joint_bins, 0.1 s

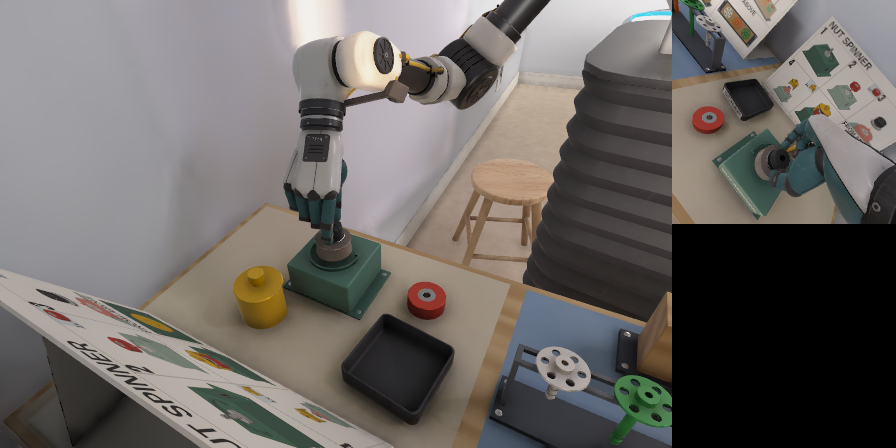R joints 22 28 93 45 -82 -25, 527 -342 118, -1 0 -100, 87 49 -1, 22, tips 15 21 124, 15 73 125, 6 43 73, -10 40 63, -22 40 56. Torso joints 398. Base. Camera 861 -9 486, -57 -55 -61, -65 76 -8

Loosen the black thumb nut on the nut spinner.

125 116 133 91 128 166 60 128 128 128 128 128 128 128 128 128 128 128 128 128 128 128 128 128 128 128
